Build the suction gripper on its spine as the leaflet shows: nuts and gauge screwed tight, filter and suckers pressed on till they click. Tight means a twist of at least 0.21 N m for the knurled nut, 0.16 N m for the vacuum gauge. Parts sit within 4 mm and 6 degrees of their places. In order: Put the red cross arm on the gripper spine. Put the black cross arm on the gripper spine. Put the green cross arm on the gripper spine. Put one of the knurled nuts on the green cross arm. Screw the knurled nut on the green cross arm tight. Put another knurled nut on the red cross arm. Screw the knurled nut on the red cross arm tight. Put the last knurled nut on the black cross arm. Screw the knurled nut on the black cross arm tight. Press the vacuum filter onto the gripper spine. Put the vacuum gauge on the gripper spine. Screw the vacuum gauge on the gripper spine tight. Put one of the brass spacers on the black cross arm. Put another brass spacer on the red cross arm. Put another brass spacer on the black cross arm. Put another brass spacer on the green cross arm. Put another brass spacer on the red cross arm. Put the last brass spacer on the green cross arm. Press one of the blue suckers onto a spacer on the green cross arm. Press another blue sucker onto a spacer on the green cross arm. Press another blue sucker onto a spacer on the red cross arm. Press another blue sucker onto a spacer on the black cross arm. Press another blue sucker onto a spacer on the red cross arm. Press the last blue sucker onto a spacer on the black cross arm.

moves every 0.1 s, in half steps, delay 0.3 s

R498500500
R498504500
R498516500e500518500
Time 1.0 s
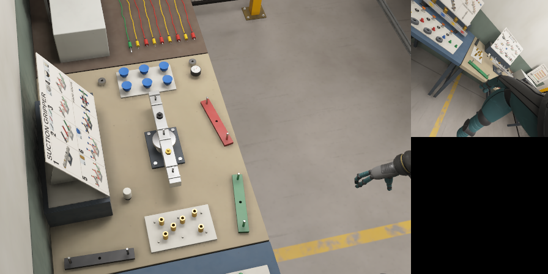C556 R647866463500600500401500512081t513490603i518589604m503590605e685808386

R498536500e500536500
R498554500e500550500
R498562500e500552502
R498560502e500552502
R498556502e500552502
R500550500e500552500
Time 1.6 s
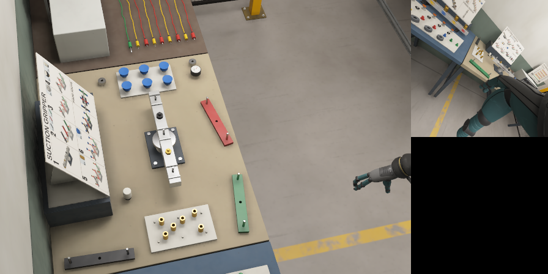C556 R647872463500600500401500511081t513490603i518589604m503590605e685815386

R500550500e500552500
R498546500e500552498
R498534500e500546498
hold
hold
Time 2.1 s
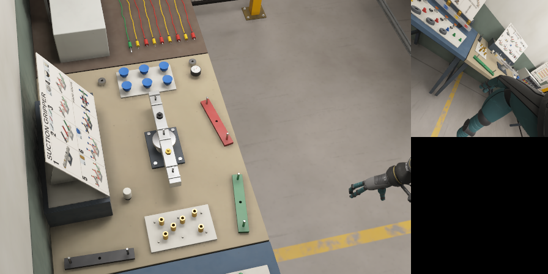C556 R647883463500600500401500511081t513490603i518589604m503590605e685824387

hold
hold
hold
hold
B501497501
B504492503
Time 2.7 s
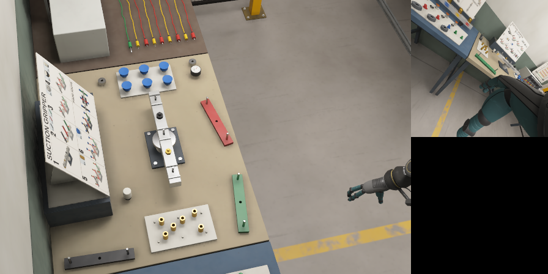C556 R647888463500600500401500511081t513490603i518589604m503590605e685830386

B508485506
B512478509
B515471512
B518465514
B521459517
B524454519
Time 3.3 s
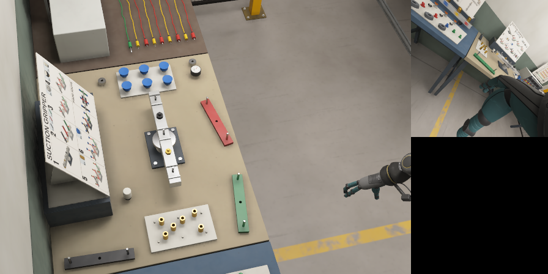C556 R643888467500600500400500510081t513490603i518589604m503590605e683830392

B527450521
R498500502 B529446522
B531442524
B532438525
B533436526
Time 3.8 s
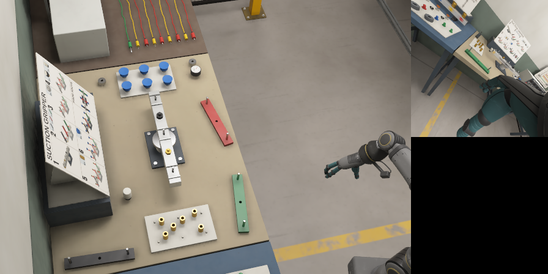C556 R629888487500600500400500504081t513490603i518589604m503590605e673830414

B535435527
B536434527
B535434527
B535434527
B534435527
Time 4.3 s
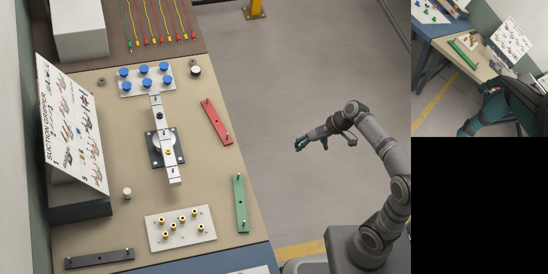C556 R606888514500600500400500494081t513490603i518589604m503590605e656830445

B534437526
B532440525
B530443523
B528447522
B526451520
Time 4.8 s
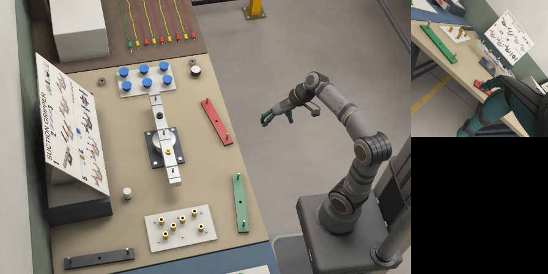C556 R575888542500600500401500484081t513490603i518589604m503590605e631830482

B523456518
B520462516
B517468513
B513474511
B510480508
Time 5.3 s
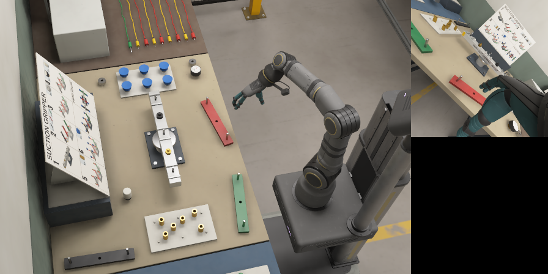C556 R554888558500600500403500477081t513490603i518589604m503590605e616830499

B506487505
B503494502
hold
B502499500
B503498500
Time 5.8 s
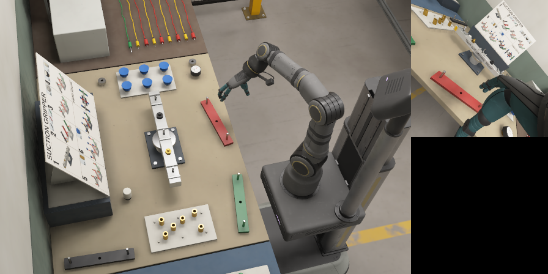C556 R543888566500600500404500474081t513490603i518589604m503590605e607830509

B504498500
B505497500
B506496500
B507495500
B508495500
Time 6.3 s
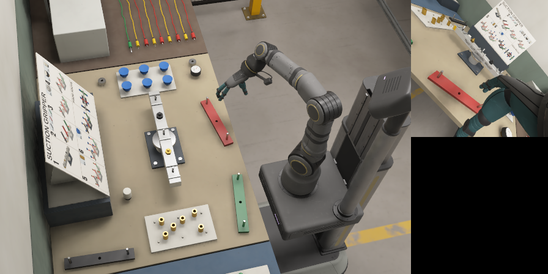C556 R542888567500600500404500474081t513490603i518589604m503590605e606830510

B508495500
B509494500
B509494500
B509494500
B509494500
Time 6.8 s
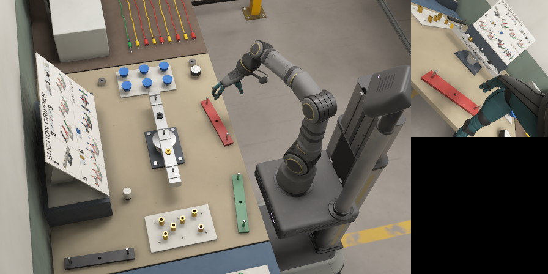C556 R537888568500600500404500474081t513490603i518589604m503590605e601830511

B509494500
B508495500
B507495500
B506496500
B506496500
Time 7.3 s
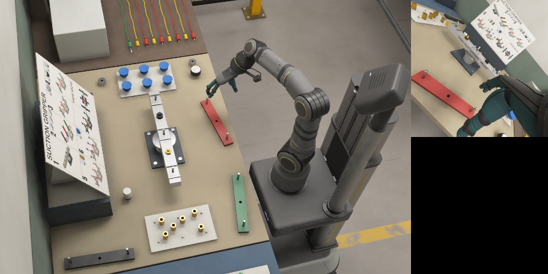C556 R532888570500600500404500474081t513490603i518589604m503590605e596830513

B505497500
B504498501
hold
hold
hold
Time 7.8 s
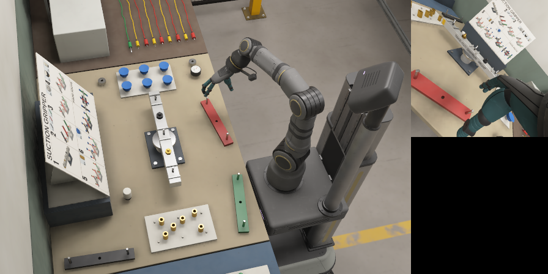C556 R528888571500600500404500474081t513490603i518589604m503590605e592830514

hold
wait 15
Ri499500500m500494500
Ri497500500m500472495
Ri496500500m501453477
Ri496500500m502457464
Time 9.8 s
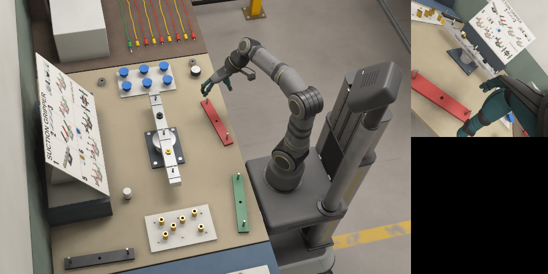C556 R528888571500600500404500473081t513490603i518589604m503590605e592830514

Rm503477467
Rm501493481
Rm500498492
Rm500499495
B499500500
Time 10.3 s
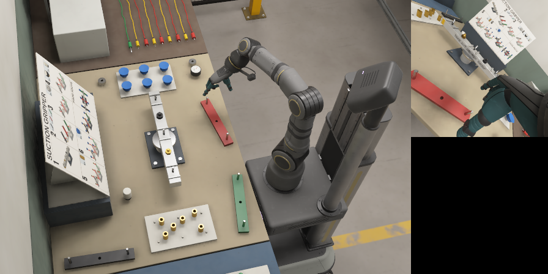C556 R528888571500600500404500473061t513490603i513589604m505538572e592830514

B491503497
B477506494
B467509491
B466509491
B476507493
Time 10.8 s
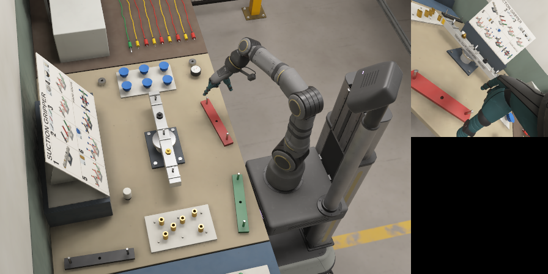C556 R528888571500600500404500474061t513489603i513589604m505536563e593830514

B493501497
B511492499
B527483500
B538476501
B544472501
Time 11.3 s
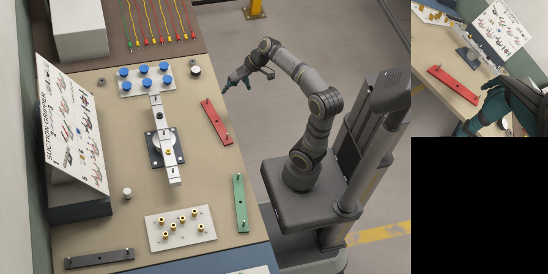C556 R545887573500600500403500476061t513489603i513589604m505536562e606830515

B545471500
B541474500
B531480500
B517489500
hold
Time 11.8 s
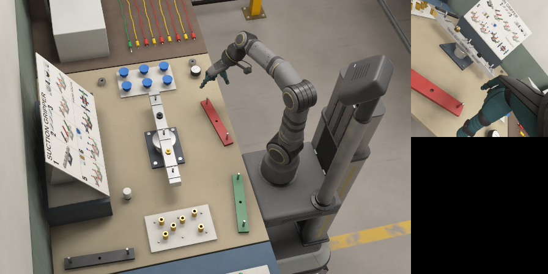C556 R522888580500600500403500476061t513489603i513589604m505536562e585830522

hold
hold
hold
R498498500
R498484500498498500500
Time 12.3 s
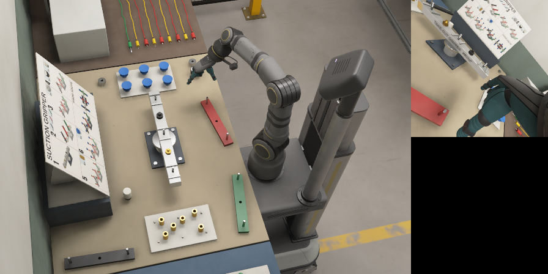C556 R513888583500600500403500476061t513489603i513589604m505536562e576830525

R500470498494496498500
R508466482490494496500
R519474460484490494500t500503501i500493502
R535494431478486492500t500508501i500487501
R546516411472482490500t500511501i500485501
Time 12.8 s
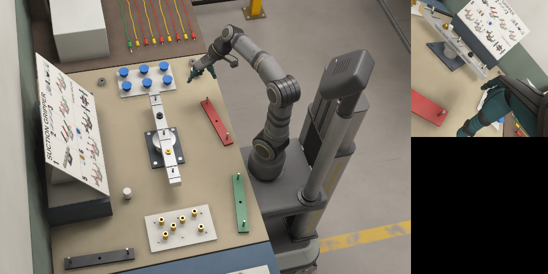C556 R513885583500600498403500475061t513489603i513589604m505536562e575830525

R552544409468480489500t500512501i500489500
R553568415468480489500t500511500i500496500
R547592431476486490500t500503500i500496500
R537602445486492494500t500515499i501483498m500500498
R523594466494496496500t500502500i500498500m500501500
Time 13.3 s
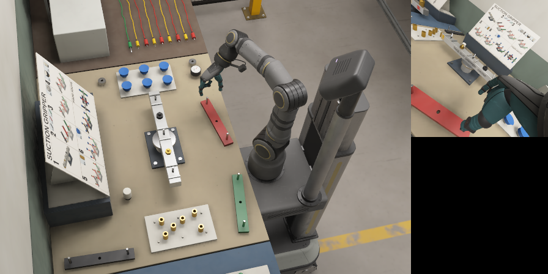C556 R522887567508598481407500464040t513502605i513572605m505536562e580830522

R510578484t500502500m500500501
R502552496m500500501
R498530500
R498514500500500500500
hold
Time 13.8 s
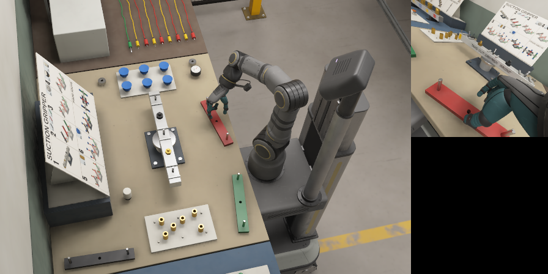C556 R529907558512595473409500459031t513509605i513569605m505537563e580830522

R500504500
hold
hold
hold
hold
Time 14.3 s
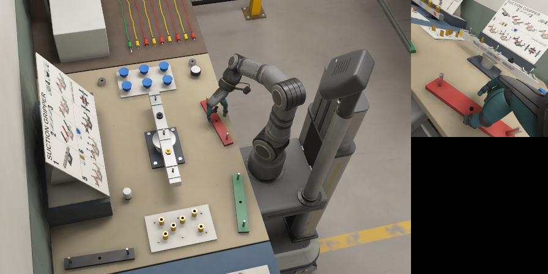C556 R529909558512595473409500459031t513509605i513569605m505537563e579830523

hold
R496498500
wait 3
R496512500
R496524502t500503500i500497500
R496532502t500506500i500495500
R498530500i500495500
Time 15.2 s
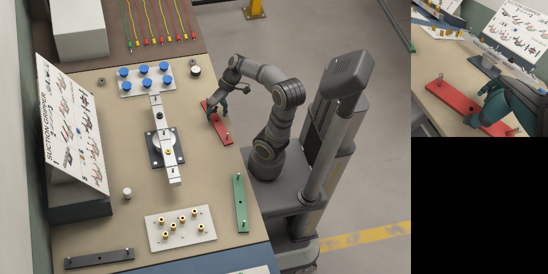C556 R529909558512595473409500459031t513509605i513569605m505537563e579830523

R498520500t500505500i500495500
R498510500t500505500i500495500
Ri500494500
Rt500499500i500494500
Rt501515496i502486496m500500499
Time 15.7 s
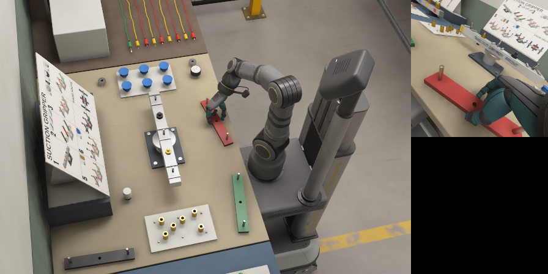C556 R528914558512595473409500459022t513515605i513563606m505537563e576830525

Rt502531489i504472489m500500497
Rt504541481i506463481
R498496500t504540482m500500497
R498480500t504540482i506463481m500500497
R494462502
R476442508m500500497
R454430519
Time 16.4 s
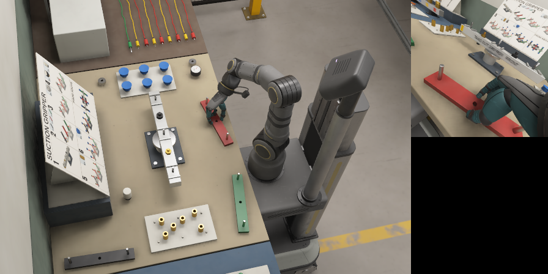C556 R528915558512595473409500459018t513518604i513559605m505537559e576830525

R427422531
R407420540t506540481m500500498
R393422544
R387426542500504500500
R389424536500522500500m500501498
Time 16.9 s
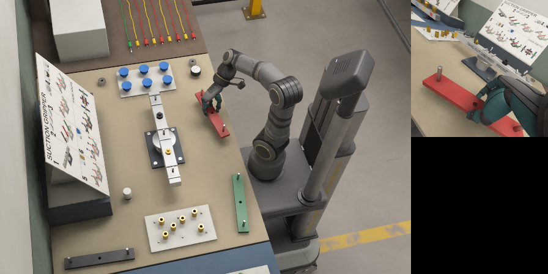C556 R522903561512596473409500459018t512518604i513559605m505537556e576830525

R392418526500544502500
R400408504500564502500
R410400482500574502500
R427396451500578502500
R447398429502580502500
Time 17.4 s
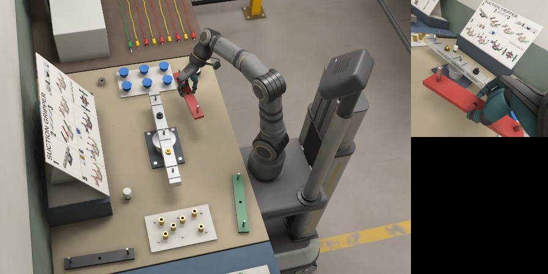C556 R499886569510595472405501468018t512518604i513560605m505538553e564831532

R468404409502580500500t505533483i506469482
R480412396500580500500t505523487i504479488
R488420390500578502500t502490505i497513506m500499510e563506447
R493446418500556502500t504492506i497512507
Rt504490507i497513508
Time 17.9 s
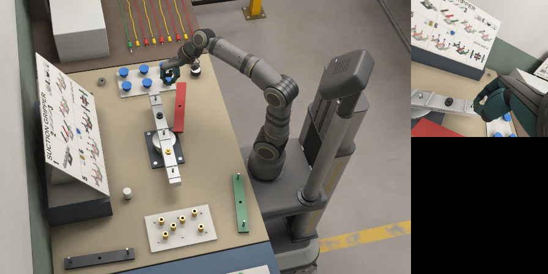C556 R483865559494596471403501524000t510537599i515540599m505538552e575830524

Rt505496504i498507504
Rt503501501i500498501
Rt501503500i500495500
R498500500500500500500t501504500i501494499
R498498500t502517493i503483492m500500499
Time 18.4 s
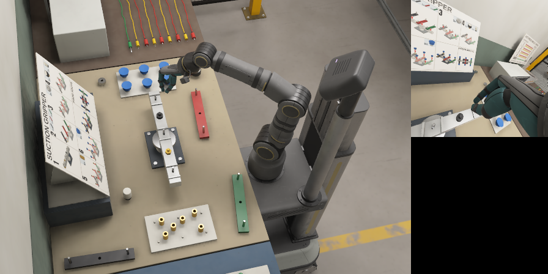C556 R482855544484596476418500557000t512533604i513547605m505537562e583831517

R498486500t505531483i507470481m500500497
R502476506t503525487i504476486
R512472526502492500500t503515493i502485493m500500497
R527478550502484498500t506506497i502495497
R545494577504474498500t504494502i499509503m500499499
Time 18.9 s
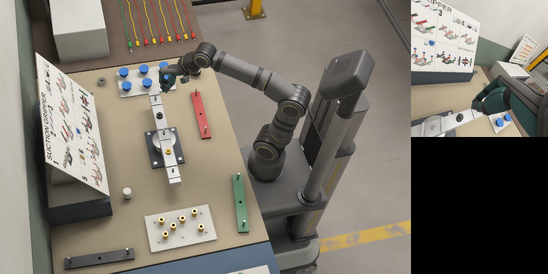C556 R482854544484596476418500557000t511537604i515542605m505537561e583831517

R562512591504468496500t503477504i499523505m500500501
R575536585506462498500t502467504i498533505m500500502
R585558567508460498500t502467503i499532504m500500504
R591580542508460498500t501480500i498519500m500500503
R588592526508460498500t501491500
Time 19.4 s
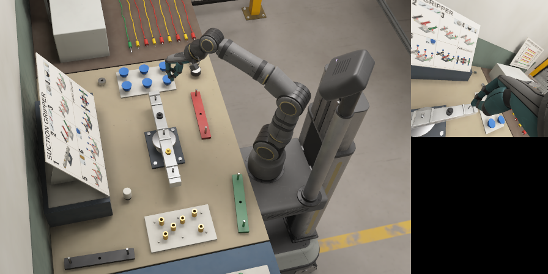C556 R489851555488596476411500546000t509541601i517538602m505537559e583830519

R576606515508460498500t501497500i498502499
R562614509508460498500
R540624505508460498500t501501500i499499500
R522630502508460498500
R508632500508460498500
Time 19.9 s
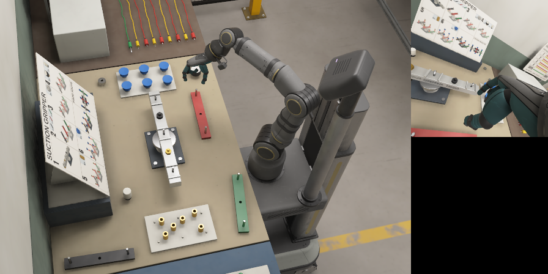C556 R508868565495598478402499518033t512508604i514570605m505537562e590832518

R502628498508462500500
R500610500506470500500
R498586500504480500500
R498556500
R498530500
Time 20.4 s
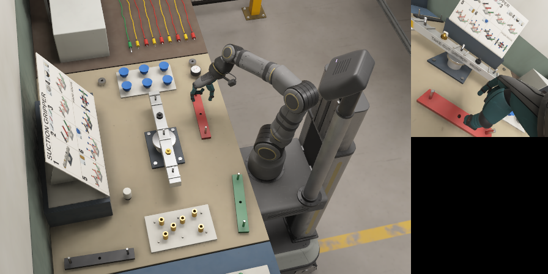C556 R514898566502599484401500485032t512509604i513569605m505537562e586831523

R498514500
R498506500
R498504500
hold
hold
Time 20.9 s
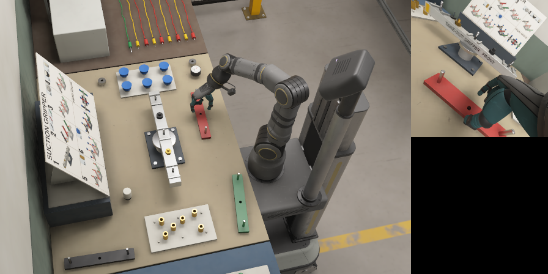C556 R514908566503599485402500479032t512509604i513569605m505537562e582830525

hold
R498512500
R498524500t500503500i499498500
R498534500t500505500i499495500
R498532500t500505500i500495500
R500522500t500505500i500495500
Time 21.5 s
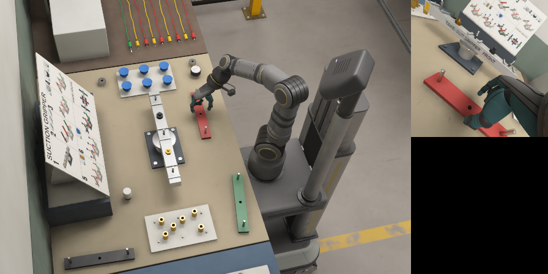C556 R514909566503599485402500479032t512509604i513569605m505537562e581830525

Rt500504500i500494500
Rt500504500i500494500
Rt500504500i500499500
Rt500499500i500497499
Rt501514497i502483496m500500499
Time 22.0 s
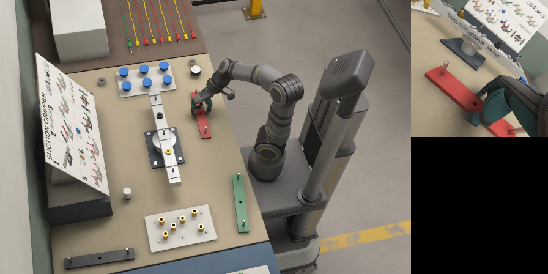C556 R514914566503599485402500479022t513515604i512563606m505537562e578830527

Rt503529490i505469488m500500497
R498496500t505539483i507461481
R498480500i507463481m500500497
R498458500t504539483i507462481m500500497
R496422500500502500500
R490398498500508500500t503522488i504479488m500500497
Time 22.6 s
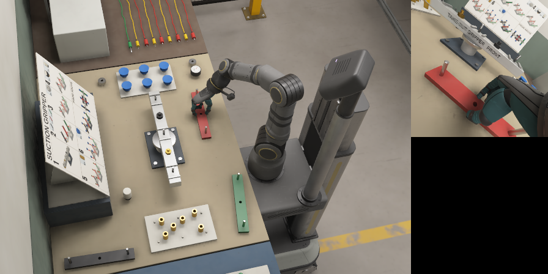C556 R514914566503599485402500479018t513518604i512559605m505537559e578830526

R466386497500528500500t505523488i504479488
R442392493500548498500t501491505i497513506m500500506
R446426495500544500500t503495504i498509505
Rt502498503i498506504
Rt501502501i500499501
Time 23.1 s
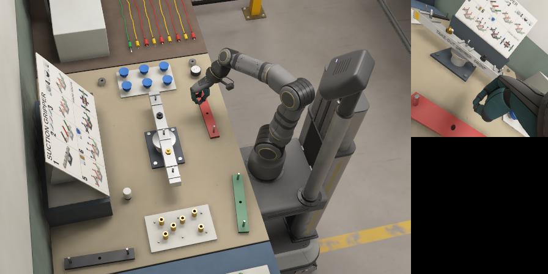C556 R510896565502599485401500488000t510536600i515540601m505537556e586831523

Rt500504500i500496500
Rt500504501i501495500
R500498500t500504501i501495500
R502492502t501510496i502488495m500500499
R512484508500496500500t503524489i505476488m500500497
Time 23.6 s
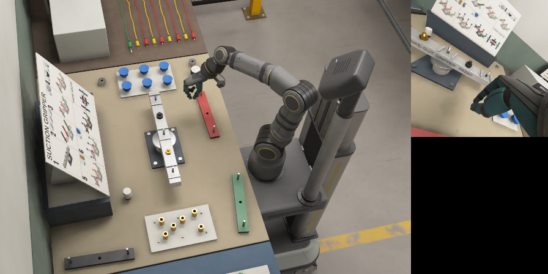C556 R505889565499599485400500504000t513534604i514546606m505537563e588831521

R530482515500490500500t503525488i505476488
R548492517500482500500t504523489i505478489
R560522511500474500500t504507495i502493496m500499500
R560554501500470498500t504484501i499518502m500500502
R546586493498468498500t504471501i499529502
